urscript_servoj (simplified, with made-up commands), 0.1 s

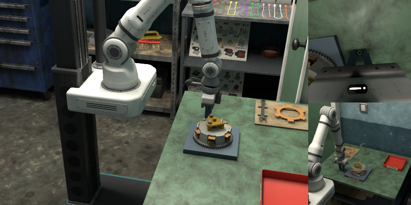R joints 2 34 134 0 12 -1, 428 -13 14, 0 0 -100, 3 100 0, 20. Torso joints 509. Base. Camera 555 -1464 890, -20 85 -49, 97 24 1
servoj([0.0357, 0.5869, 2.3399, 0.0081, 0.2163, -0.0132])
rq_move(208)
set_torso([0.509])
set_base([0.000, 0.000, 0.0000])

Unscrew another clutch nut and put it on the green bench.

servoj([0.0358, 0.5280, 2.3461, 0.0077, 0.2685, 0.0656])
